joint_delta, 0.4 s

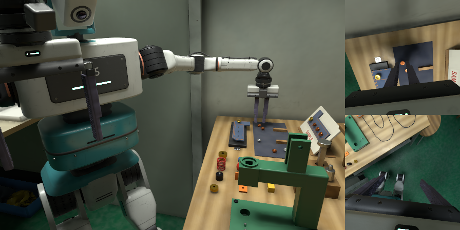R joints 124 38 -91 112 -57 98 -104, 349 -133 306, 0 0 -100, 0 -100 0, 128. L joints 115 117 -110 74 79 -89 -93, 156 738 39, 0 0 -100, 79 61 0, 25. Torso joints 321. Base. Camera 745 -165 485, -77 53 -37, 58 81 -5

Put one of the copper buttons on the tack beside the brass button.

L505498462491508533505500 B500500500
